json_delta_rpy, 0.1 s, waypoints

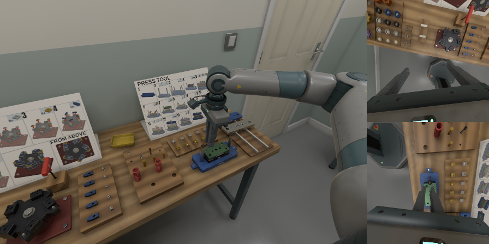R 537 -320 952, 0 1 -100, 99 -13 0, 16. L 390 401 1126, 0 0 -100, 41 -91 0, 128. Base. Camera 134 -34 1419, 73 -31 -61, -39 -92 0

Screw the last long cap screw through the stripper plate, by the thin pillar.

{"right": {"position": {"x": 13.8, "y": 22.7, "z": 20.8}, "rotation": {"roll": -0.3, "pitch": 0.3, "yaw": 20.2}, "grip": 0.15}, "left": {"position": {"x": 0.4, "y": 0.4, "z": -0.2}, "rotation": {"roll": -0.3, "pitch": 0.1, "yaw": 0.0}}}
